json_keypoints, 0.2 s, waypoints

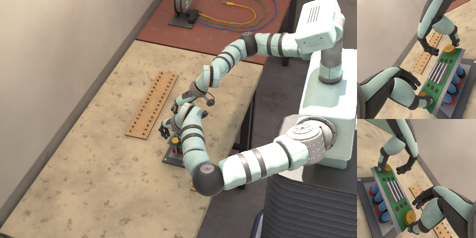R 516 8 103, 0 -1 -100, 96 29 0, 35, tips 1 12 104, 17 60 105, 3 60 105. L 524 127 104, 0 0 -100, -93 36 0, 34, tips 24 -13 105, 18 -60 105, 3 -60 105. Base. Camera 70 1238 1422, 25 -65 -71, -95 -31 -5
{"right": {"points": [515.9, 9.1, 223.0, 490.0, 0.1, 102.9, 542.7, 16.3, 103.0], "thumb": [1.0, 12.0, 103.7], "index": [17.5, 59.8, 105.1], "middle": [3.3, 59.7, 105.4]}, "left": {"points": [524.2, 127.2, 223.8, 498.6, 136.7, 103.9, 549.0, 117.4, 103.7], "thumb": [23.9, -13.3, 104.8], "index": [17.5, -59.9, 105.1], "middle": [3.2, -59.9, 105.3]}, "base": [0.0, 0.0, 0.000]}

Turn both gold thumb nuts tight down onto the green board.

{"right": {"points": [495.3, 24.7, 223.5, 473.1, 17.4, 103.4, 518.9, 31.4, 103.7], "thumb": [15.0, 20.0, 104.7], "index": [18.1, 60.0, 105.5], "middle": [3.4, 60.3, 105.1]}, "left": {"points": [518.1, 152.3, 223.5, 495.8, 161.3, 103.4, 541.2, 143.9, 103.5], "thumb": [14.9, -19.3, 104.8], "index": [17.5, -60.6, 104.9], "middle": [3.3, -59.1, 105.0]}, "base": [0.0, 0.0, 0.001]}
